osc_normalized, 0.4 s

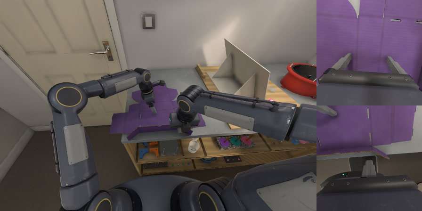R 322 -128 81, 10 0 -99, 1 -100 0, 0. L 544 -18 17, 0 -24 -97, -100 -1 0, 108. Base. Head -4 48. Camera 49 -6 560, 67 -5 -74, -8 -100 0

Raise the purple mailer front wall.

[0.007, -0.177, -0.326, -0.004, 0.122, 0.000, 0.99, 0.000, 0.000, 0.000, 0.000, 0.000, 0.000, -0.99, 0.000, 0.000, 0.000, 0.000, 0.000]
